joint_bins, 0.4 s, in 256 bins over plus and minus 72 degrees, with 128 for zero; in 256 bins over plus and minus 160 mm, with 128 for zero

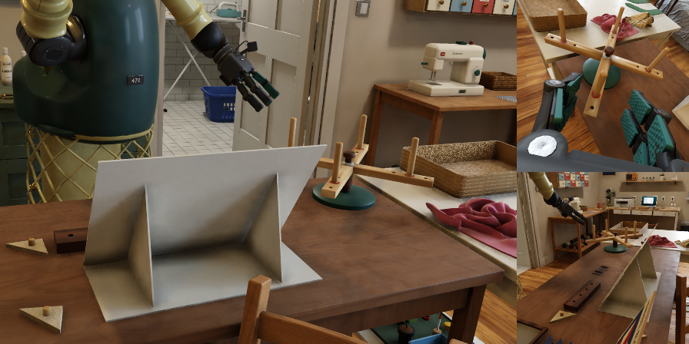R joints 143 12 44 129 44 37 120, 660 98 236, 69 35 -63, 44 -90 0, 67. Torso joints 576. Camera 1692 -1020 567, -64 69 -33, 71 70 8

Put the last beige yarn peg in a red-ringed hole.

133 128 128 130 133 127 126 152 128
